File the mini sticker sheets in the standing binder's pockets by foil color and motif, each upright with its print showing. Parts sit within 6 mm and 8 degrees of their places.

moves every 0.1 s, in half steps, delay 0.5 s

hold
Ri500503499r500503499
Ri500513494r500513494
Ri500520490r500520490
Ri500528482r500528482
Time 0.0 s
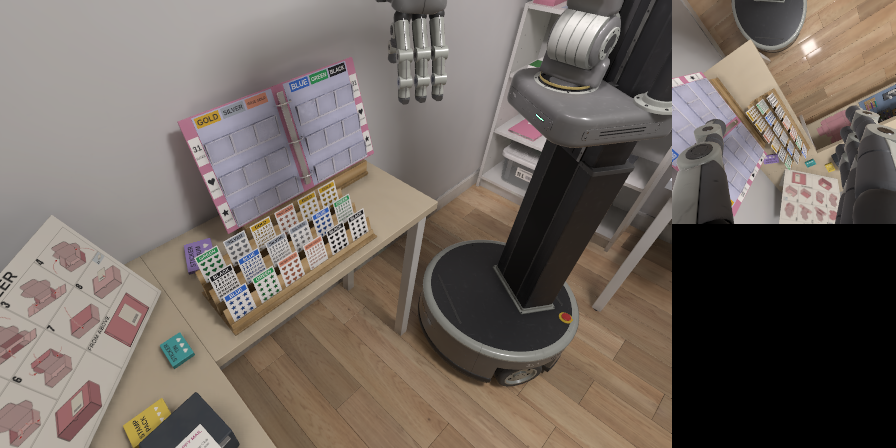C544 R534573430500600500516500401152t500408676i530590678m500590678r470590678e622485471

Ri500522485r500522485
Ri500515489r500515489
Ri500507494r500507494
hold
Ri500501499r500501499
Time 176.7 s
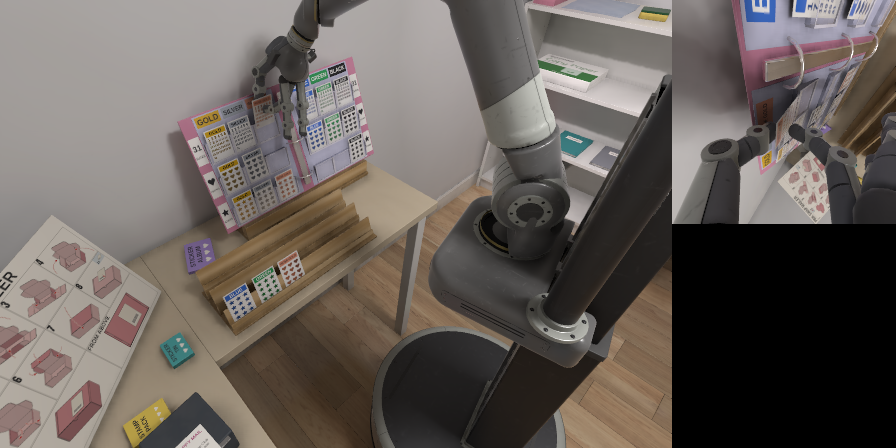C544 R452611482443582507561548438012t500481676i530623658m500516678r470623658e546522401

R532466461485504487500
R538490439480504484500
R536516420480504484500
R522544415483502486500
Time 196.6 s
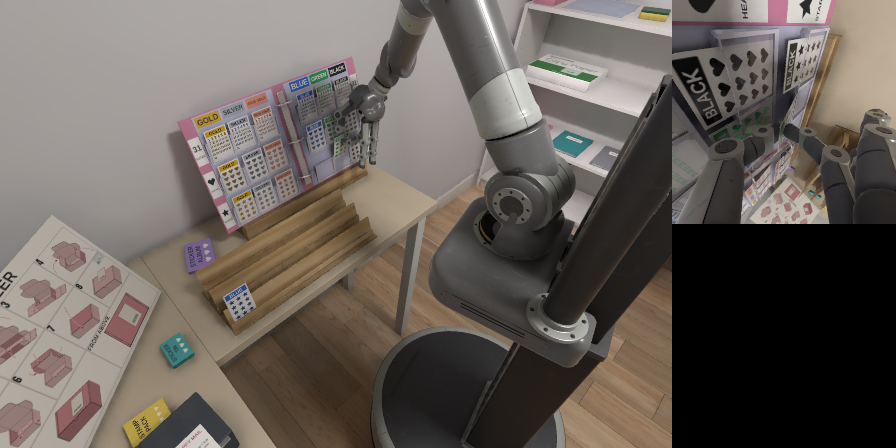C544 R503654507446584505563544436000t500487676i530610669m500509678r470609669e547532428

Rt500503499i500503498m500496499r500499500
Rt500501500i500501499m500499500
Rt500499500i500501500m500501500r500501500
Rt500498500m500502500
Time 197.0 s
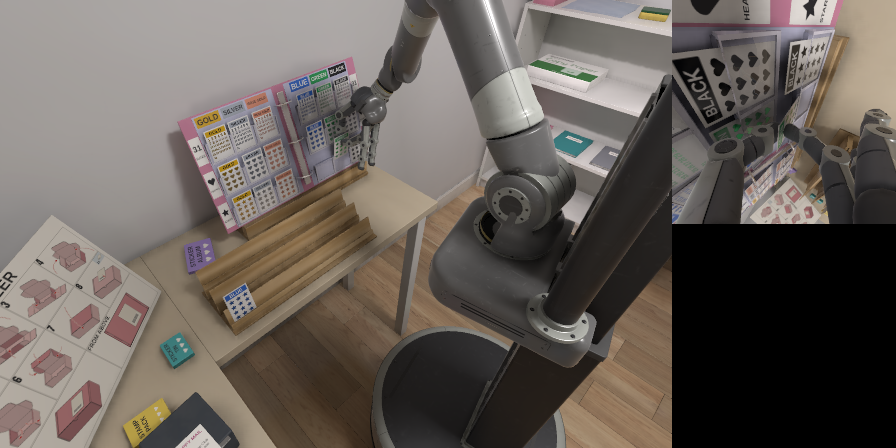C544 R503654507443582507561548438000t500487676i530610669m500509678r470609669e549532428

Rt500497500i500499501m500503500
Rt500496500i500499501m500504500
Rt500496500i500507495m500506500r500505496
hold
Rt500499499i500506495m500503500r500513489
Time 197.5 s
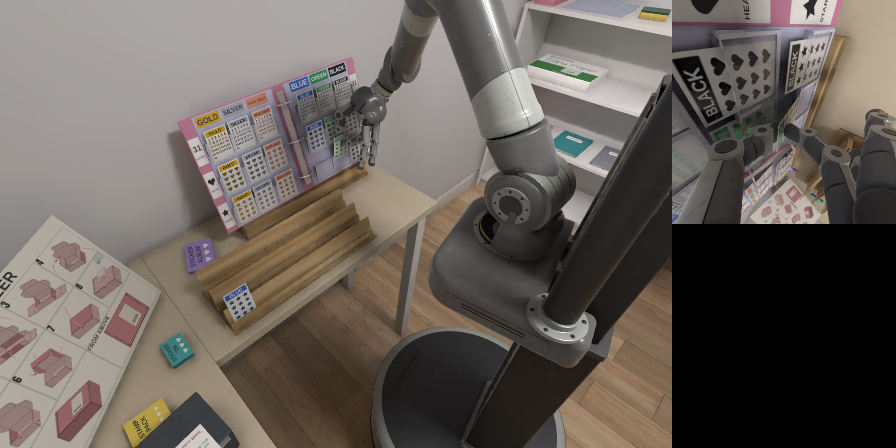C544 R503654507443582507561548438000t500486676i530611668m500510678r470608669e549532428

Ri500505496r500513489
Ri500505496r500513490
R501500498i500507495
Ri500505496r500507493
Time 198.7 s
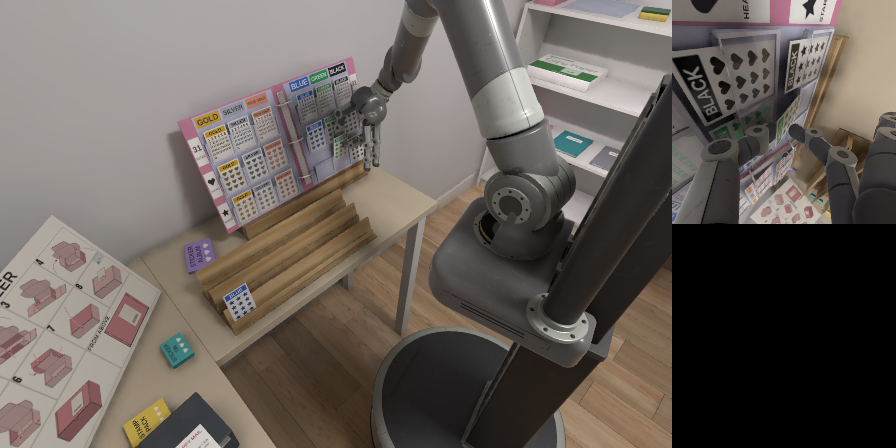C544 R503654506443582508561548438012t500481676i530622659m500516678r470625657e549532428

R473498406486502488500
R452508408490500493500i500502498
R445512411492498494500
R445512411493498495500
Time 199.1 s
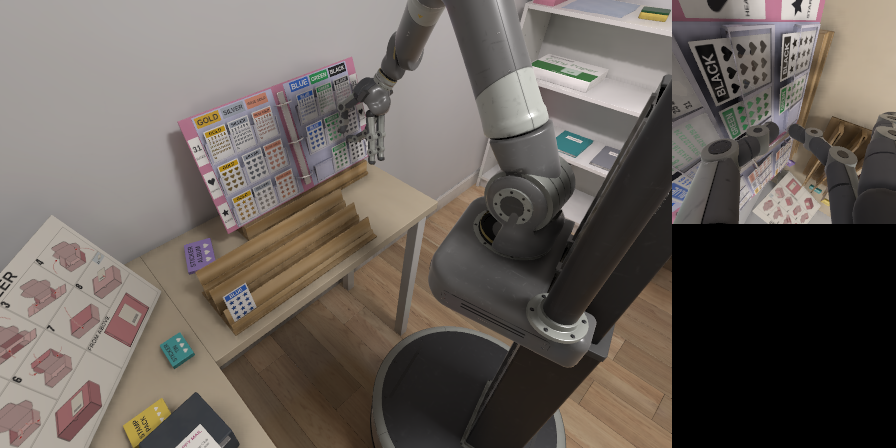C544 R507646502448585503563541434012t500481676i530622660m500516678r470625657e551527422

R445512411495500494500
R446512409495500494500
R445512411493500495500
R445510411493500495500
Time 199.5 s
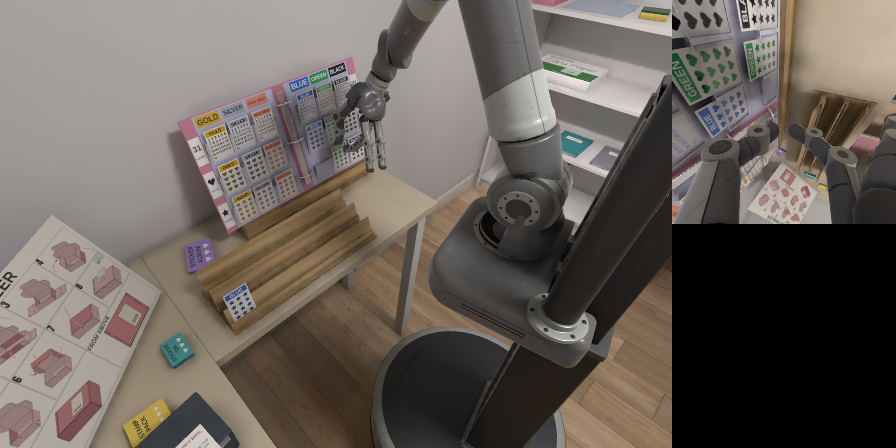C544 R502645482454589495564529429012t500482676i530625656m500517678r470625657e552522411

R445510411493498495500
R445512411493498495500
R447512412495500497500
R447510412495500497500
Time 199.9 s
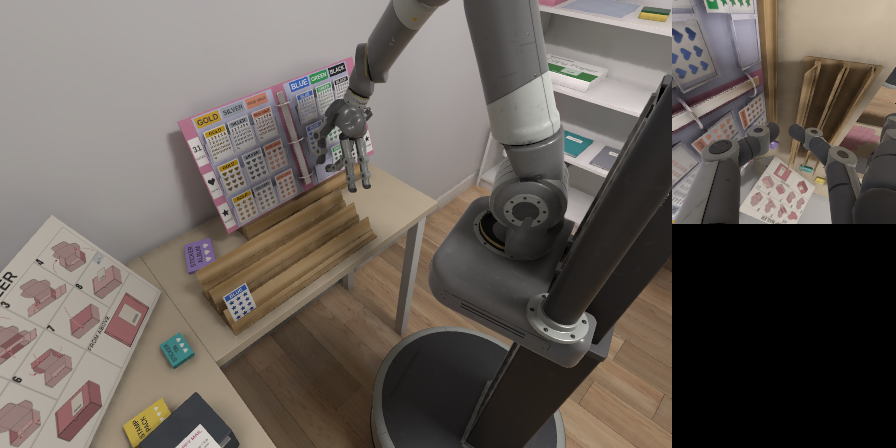C544 R490648463458590491565523428012t500482676i530625657m500517678r470625657e552520402

R445510411493500495500
R444512413495500494500
R444512413496500495500
R448512410495500497500
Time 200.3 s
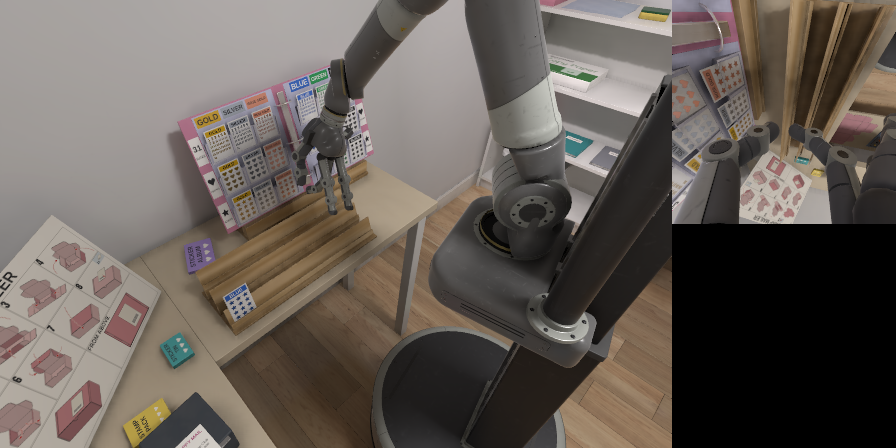C544 R477651443462591487566517427012t500482676i530625657m500516678r470625657e549520396

R447510412493498495500
R445512414493498495500
R445512411493500495500
R446512409495500497500
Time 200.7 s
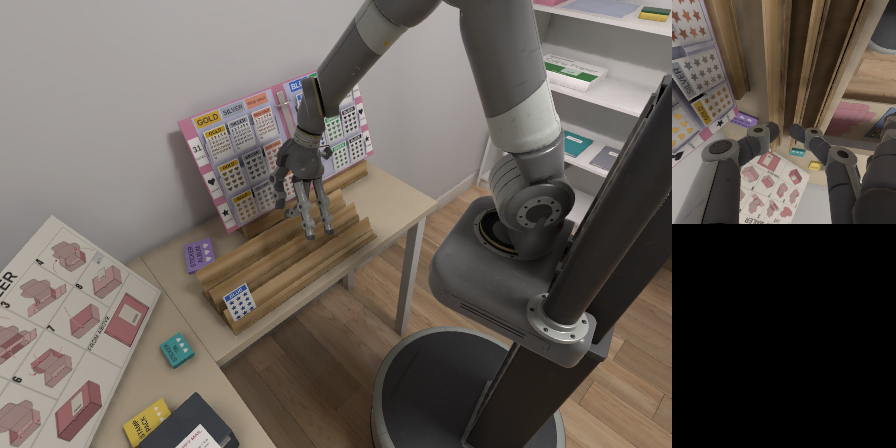C544 R465653423465592484566512426012t500482676i530625657m500516678r470625657e544521389

R447518415494500498500
R451530423494500498500e457530463
R468542448497500498500e457534463
R482546473e465530481
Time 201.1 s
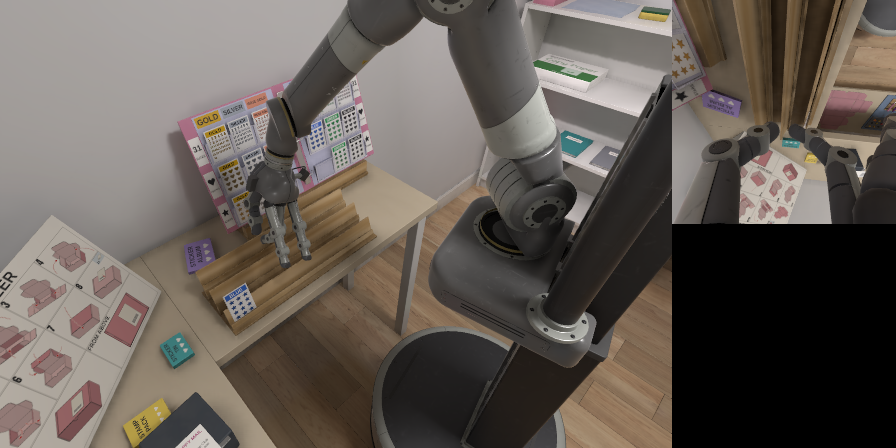C544 R453656404469593480567506426012t500482676i530625657m500516678r470625657e537525382

R494534491e478518497
R500518500499500502500
R502506501
hold
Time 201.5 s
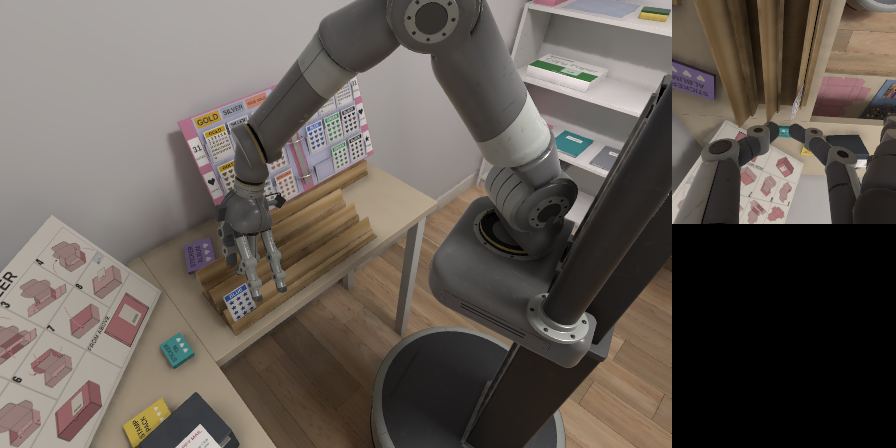C544 R441660385472593476567501426012t500482676i530625657m500516678r470625657e529530374

hold
hold
hold
R505516496
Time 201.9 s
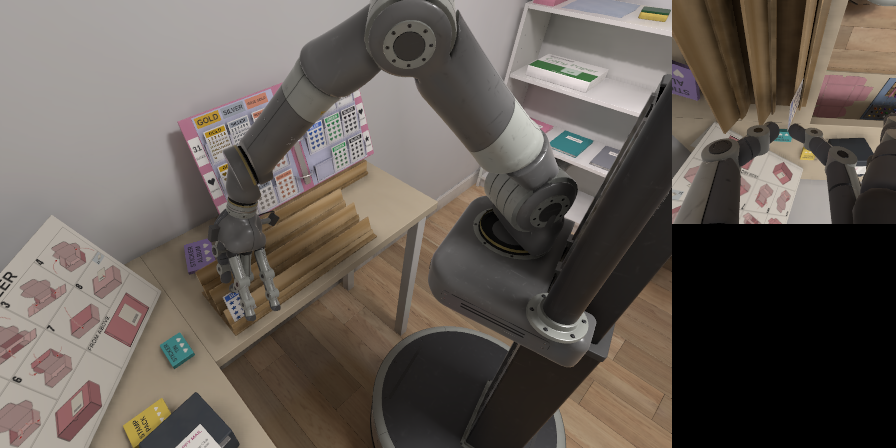C544 R438668381473593475567500426012t500482676i530625657m500517678r470625657e523535372

R511534491
R512540489
R511534488
R507520493499500502500
hold
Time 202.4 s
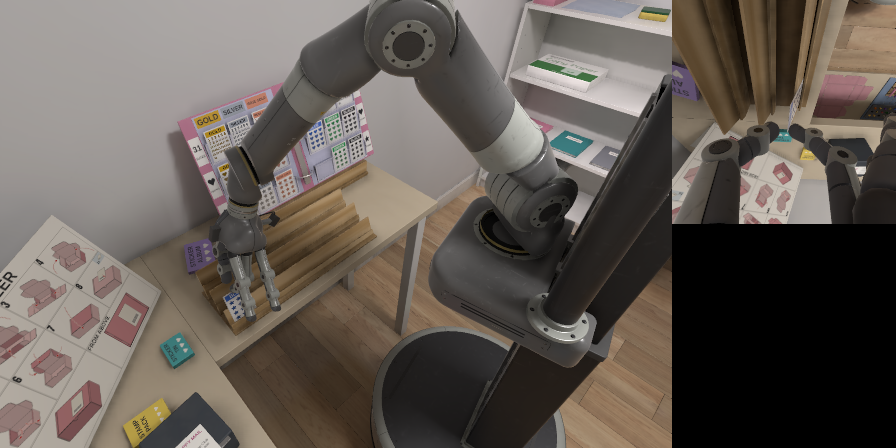C544 R439668381472593475567500426012t500482676i530625657m500516678r470625657e523535372

hold
Rt500504500m500496500
Rm500495500
Rt500505500m500495500
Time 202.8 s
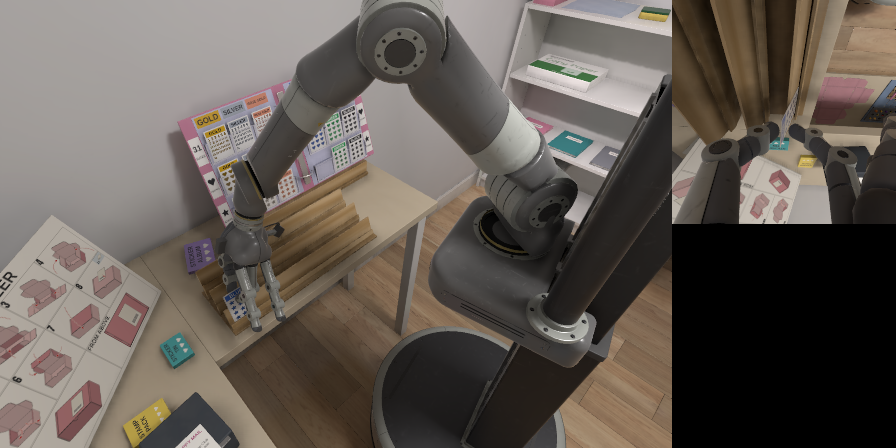C544 R441676379472593475567500426012t500482676i530625657m500516678r470625657e520537372

Rt500505500m500495500
Rt500505500m500495500
Rt500505500m500495500
Rt500501499i500499501m500497498r500499501
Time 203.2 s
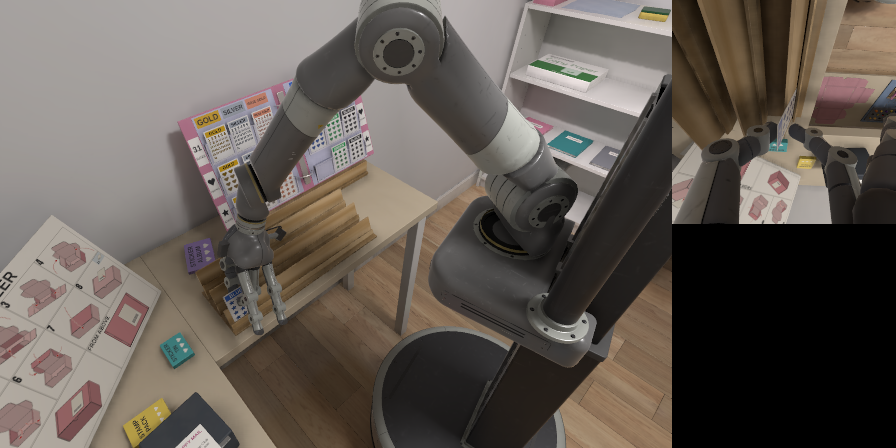C544 R441677379472593475567500426011t500482676i530625657m500516678r470625657e520537373

Rt500503498i500494505m500494496r500494505
R500498500i500493506r500493506
R499484502t500505499i500493506m500493498r500492506
R498468503i500492506r500492506
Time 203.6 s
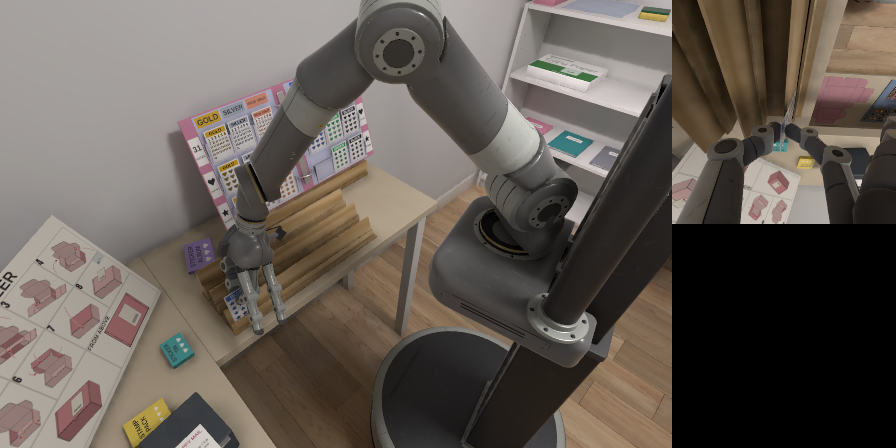C544 R441677379472593475567500426000t500487676i530625657m500511678r470625657e520537373

R498456503i500492506r500492506
R499446502502500501500t500504498r500493505
R499426502503500502500i500494504r500492505
R503410507505500503500e556464475
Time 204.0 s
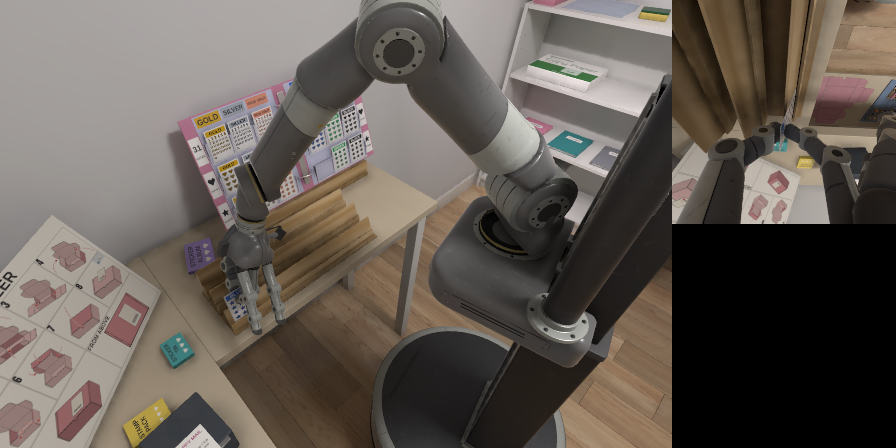C544 R441676379472593475567500426000t500488675i530619661m500509677r470619661e520537373

R514412529505500503500e558464487
R527430553505500503500i500497501e553466512
R537456579e540474530
R544478591502498501500
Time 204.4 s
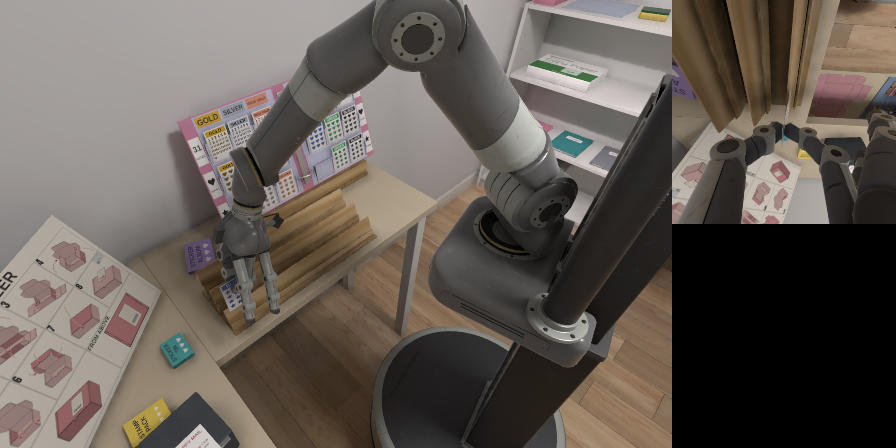C544 R441665379471593476567501426000t500489676i530611668m500509678r470610668e525533371

R544490591
R544492594
R546492595
R546492595502498501500
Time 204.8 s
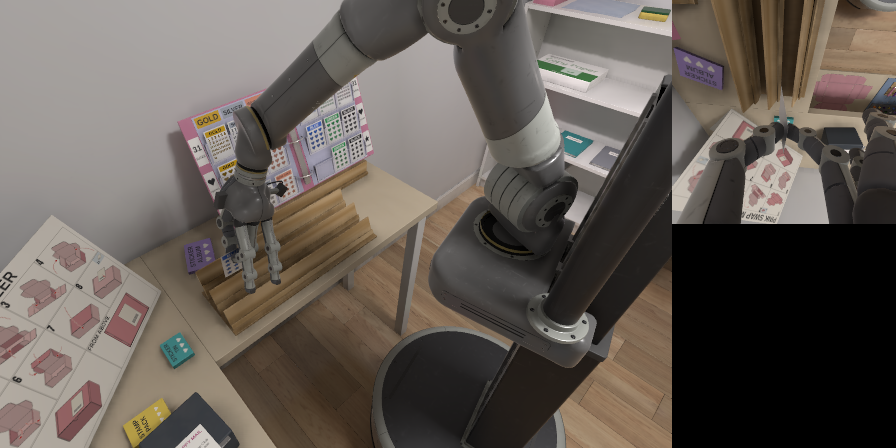C544 R445648388468592479567506426000t500489676i530607670m500509678r470606670e538525370

R546494592i500499501
R546492592503500499500
R544490594503500499500
R544492594
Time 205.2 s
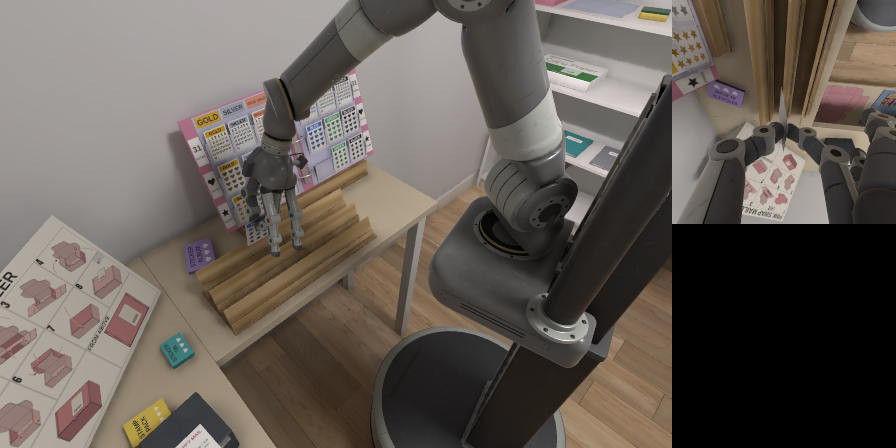C544 R455645408468592479567507427000t500489676i530606670m500509678r470606670e543522378

R544492594502498501500
R544492594
R544492594
R544492594503500499500
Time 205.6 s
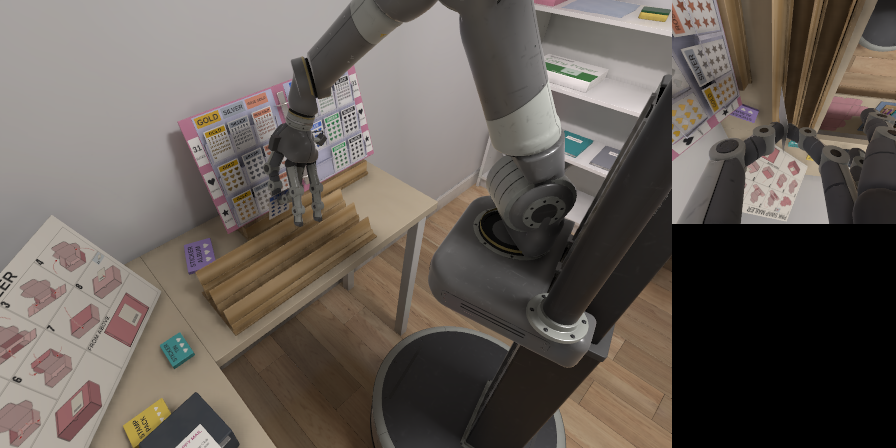C544 R465644429467592480568508427000t500489676i530605671m500509678r470606670e544521386

R544492594
R546492592502500501500
R544492594
R543494593502498501500
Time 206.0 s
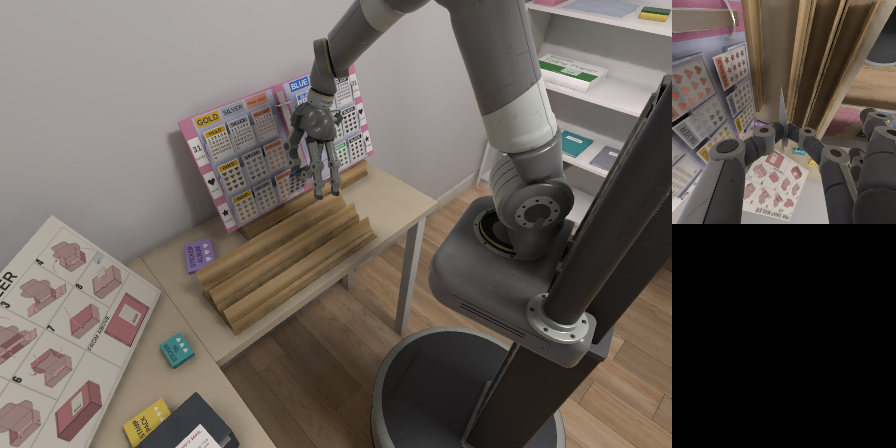C544 R476642449467592480569509428000t500489676i530605671m500509678r470606670e544522394

R536506593
R526520586503500502500
R507536563
R492542536e483528539
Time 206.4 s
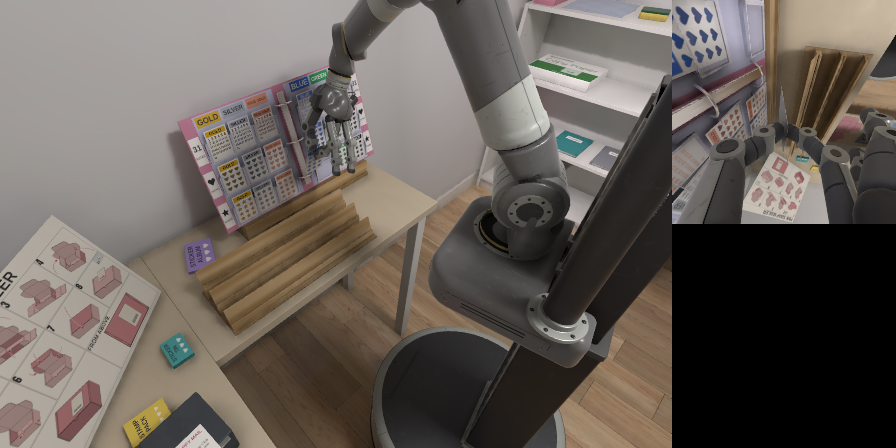C544 R486640470467592481569510428000t500489676i530605671m500509678r470606670e541525403

R487532518
R493516507
R497506501
hold
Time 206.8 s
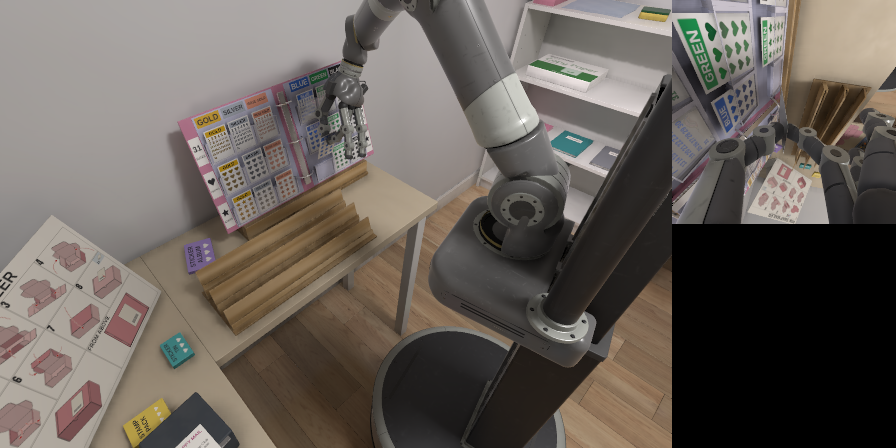C544 R493642489466592481570512429000t500489676i530605671m500509678r470606670e538531416

hold
hold
R500498500
hold
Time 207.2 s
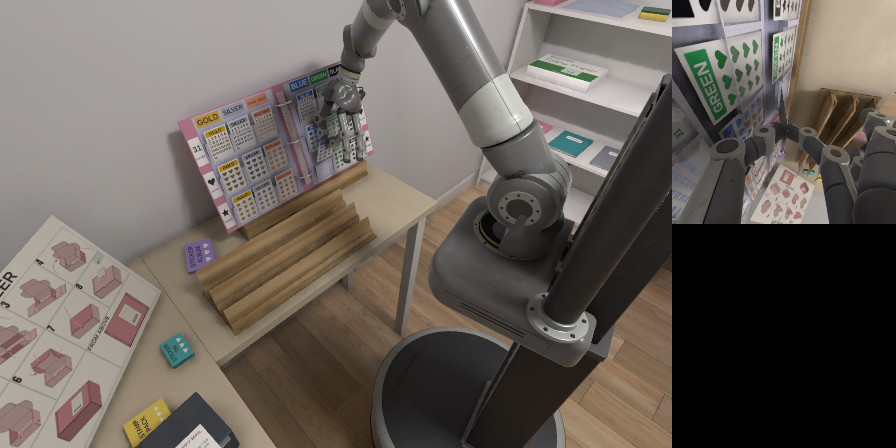C544 R491648493466592482570512429000t500489676i530605671m500509678r470606670e535536422

R500500500
R499504502498500499500
R496510502497498498500
R495512504497498498500
R498512503
R498516503
R498518503500500500500
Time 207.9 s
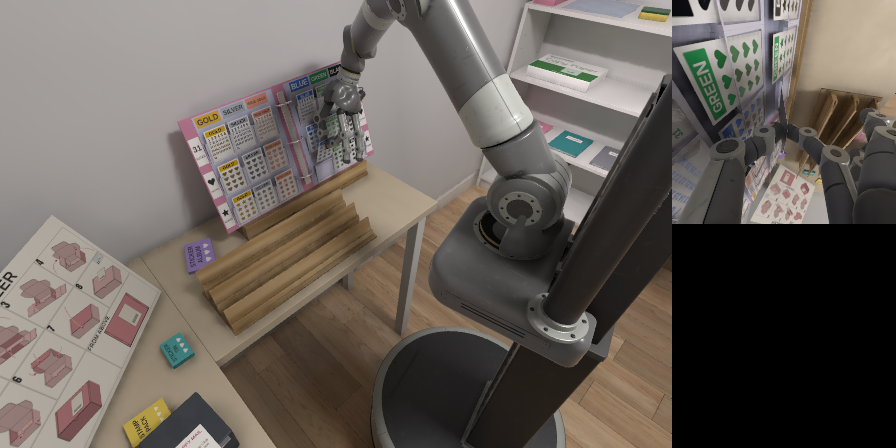C544 R491648493466592482570512429000t500489676i530605671m500509678r470606670e535536422

R500518500509500508500
R501516498517500517500
R500510500522500520500
R498504503524500521500
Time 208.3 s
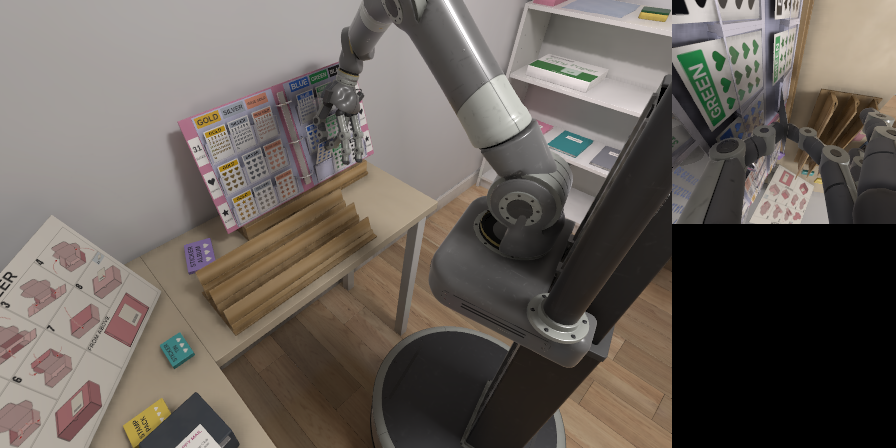C544 R490650493467592481570511430000t500489675i530605671m500509678r470606670e533538423

R497504505522500520500
R498506503517500517500
R499504502512500511500
R499502502508500506500
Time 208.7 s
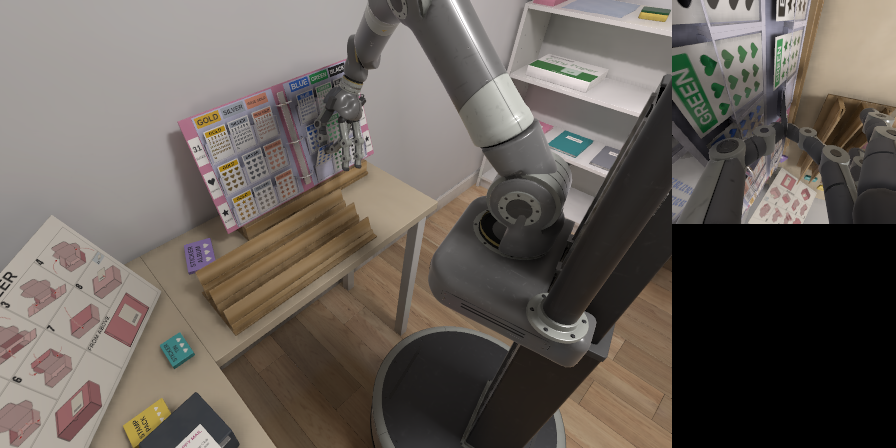C544 R490653493460591489569522431000t500489676i530605671m500509678r470606670e536535421

hold
R500500500
hold
hold
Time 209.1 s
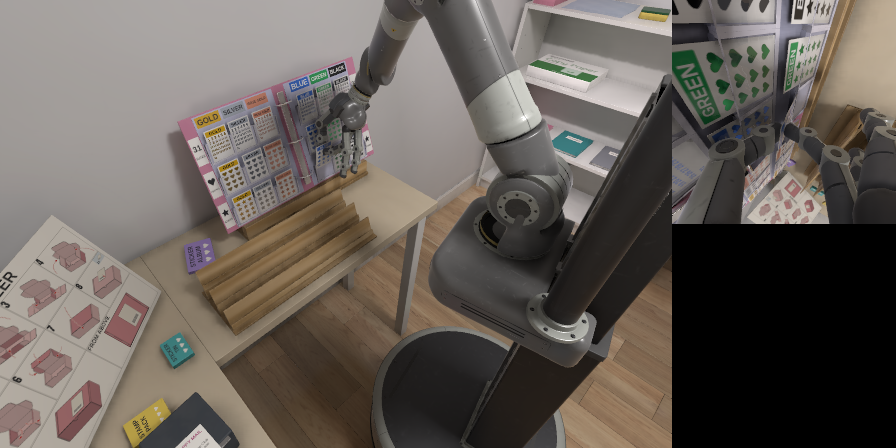C544 R490654495446584503564543436000t500488676i530605671m500509678r470606670e542531420

Rt500504499m500495498
Rt500501499m500498499
Rt500499500m500501500
R501500498t500498500m500502500
